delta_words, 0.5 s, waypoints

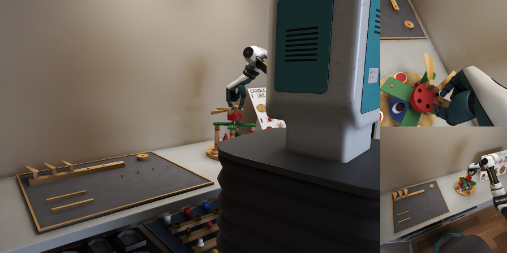R 196 177 1293, 7 100 1, -93 6 36, 7, tips 15 31 124, 15 63 125, 7 43 74, -10 40 66, -21 39 60. Base. Camera 1205, 0 20 98, 100 0 0

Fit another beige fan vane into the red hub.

R left 10 away 2 ccw 24 open 1t500500500i500500500m500500500r500500500l501500500 B500500500
